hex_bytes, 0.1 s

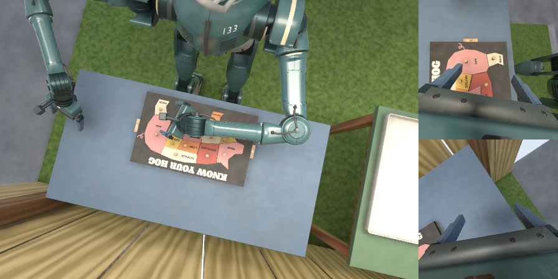R -521 1095 161, -28 87 -41, -84 -1 55, 110. L -137 1094 165, -48 84 25, 46 0 89, 110. Base. Camera 1245, 1 100 8, 100 -1 0

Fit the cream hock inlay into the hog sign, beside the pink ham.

done
